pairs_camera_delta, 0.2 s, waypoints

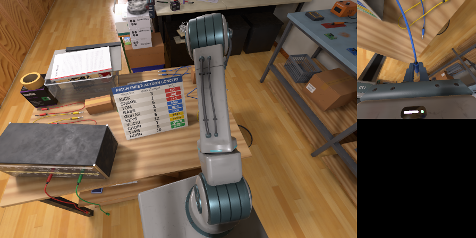R 204 -173 872, 31 76 57, 68 -60 43, 13. Base. Head -17 54. Camera 1609, 0 -59 -81

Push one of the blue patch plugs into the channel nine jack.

position x=+0 y=-40 z=-21 rotation rx=-0.9 ry=-8.1 rz=-14.4 grip=-13 | base forward=+0 left=+0 turn_left=+0.0
